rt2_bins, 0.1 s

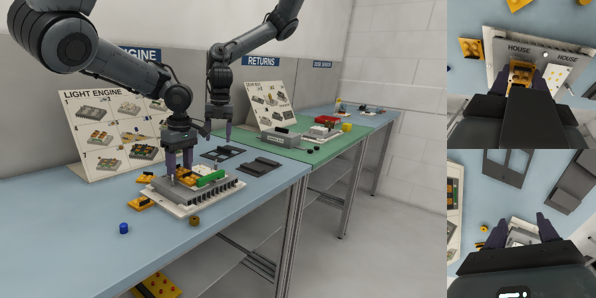R 292 -183 115, 0 0 -100, -81 -59 0, 61. L 238 37 71, 0 0 -100, 0 -100 0, 49. Base. Camera -316 488 381, 62 -72 -32, -74 -67 5

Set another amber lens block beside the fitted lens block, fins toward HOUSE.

0 128 128 128 128 128 128 90 128 128 126 128 128 128 149 128 128 128
